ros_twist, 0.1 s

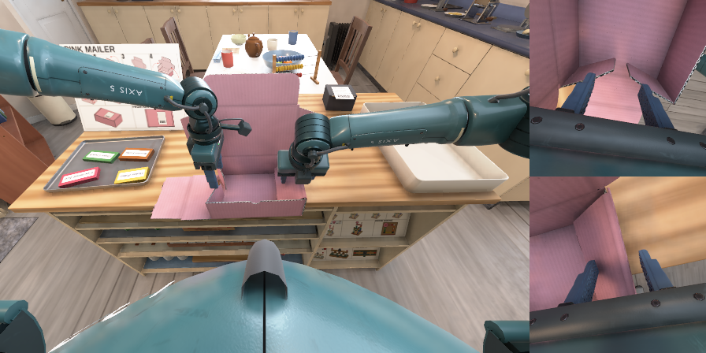R 464 -87 865, 34 -1 -94, 0 -100 1, 58. L 462 128 887, 0 2 -100, -100 2 0, 61. Base. Head 0 48. Camera 107 -1 1272, 67 0 -74, 0 -100 0

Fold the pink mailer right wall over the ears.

right_twist: {linear: {x: -0.001, y: -0.018, z: -0.060}, angular: {x: 0.02, y: 0.02, z: 0.00}}
right_gripper: {position: 0.052}
left_twist: {linear: {x: 0.000, y: 0.000, z: 0.000}, angular: {x: 0.00, y: 0.00, z: 0.00}}
left_gripper: {position: 0.062}
cmd_vel: {linear: {x: 0.000, y: 0.000}, angular: {z: 0.00}}
head: {pan: 0.00, tilt: 0.00}
